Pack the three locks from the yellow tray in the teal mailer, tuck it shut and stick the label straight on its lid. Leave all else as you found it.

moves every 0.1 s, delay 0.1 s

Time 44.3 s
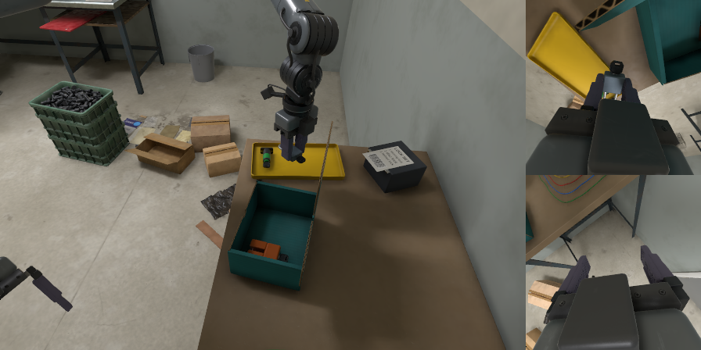C545 R408636295560571463445503417094e315556272 L517633403500600500422500438035e492531463

L491500468500483500500e504507477
L491500468500483500500
L490499468500483500500
L490499468500483500500
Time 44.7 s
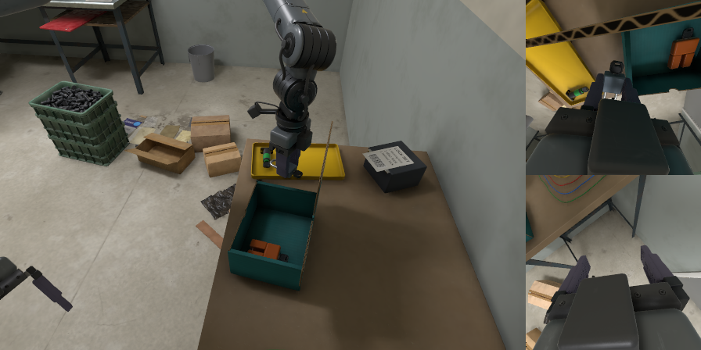C545 R408636295560571463445503417094e315556272 L512634387500600500444500417035e494534453

L490500468500482500500
L491500468500483500500
L492500470500484500500
L495499482500490500500
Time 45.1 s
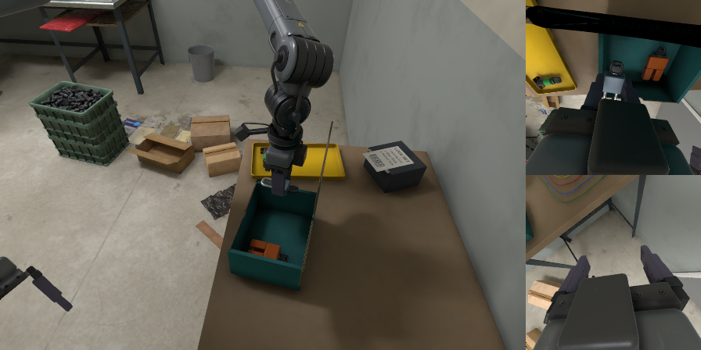C545 R408636295560571463445503417094e315556272 L508634373500600500467500406035e494538441

L498499494
hold
hold
hold
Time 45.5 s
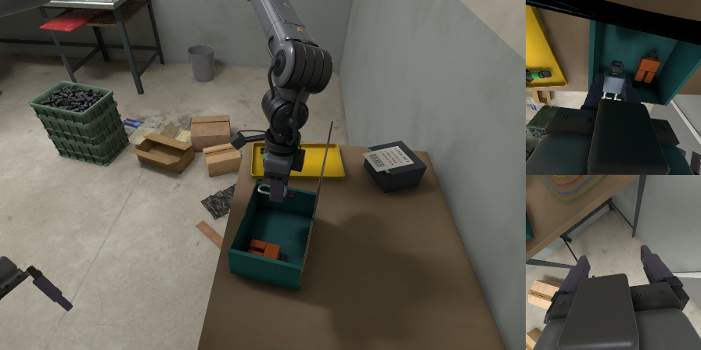C545 R408636296560571463445504417094e315556272 L507633370500600500473500404035e493539437

hold
L500516501
L501533500
L499539500e494514490
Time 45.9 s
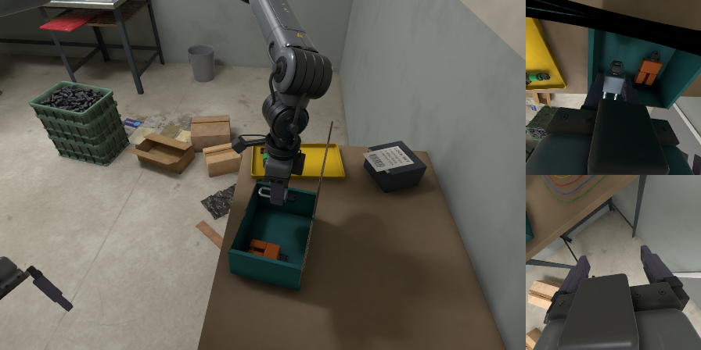C545 R409636295560571463445504417094e315556272 L507638370499600500473500404035e493540436

L500537499
L501534500
L500530500
L499523500
